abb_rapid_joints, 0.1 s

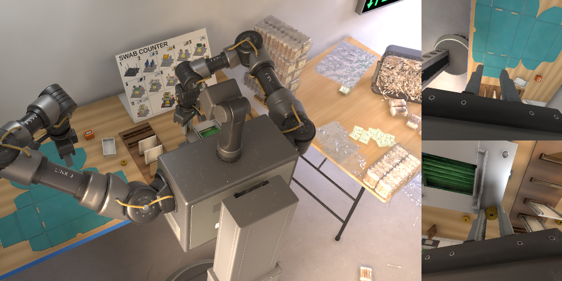R joints 97 14 -110 102 -70 3 151, 494 -108 126, 0 0 -100, -43 90 0, 22. L joints 138 53 -126 127 -78 25 66, 410 370 311, 0 0 -100, 100 -3 0, 32. Torso joints 745. Base. Camera -603 486 1557, 54 -35 -77, -49 -87 5
T_ROB_R: MoveAbsJ [97.4,14.4,-110.2,102.2,-70.4,3.1,151.3], vmax, fine, tool0;
T_ROB_R: g_MoveTo 22.1;
T_ROB_L: MoveAbsJ [138.4,53.0,-126.1,126.8,-77.6,24.6,65.5], vmax, fine, tool0;
T_ROB_L: g_MoveTo 32.4;
Set_torso [744.7];
Set_base [0.0,0.0,0.0];

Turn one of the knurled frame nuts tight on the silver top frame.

T_ROB_R: MoveAbsJ [97.4,14.6,-110.2,102.7,-70.4,2.9,151.6], vmax, fine, tool0;
T_ROB_R: g_MoveTo 32.1;
T_ROB_L: MoveAbsJ [138.5,53.0,-126.1,126.9,-77.6,24.6,65.7], vmax, fine, tool0;
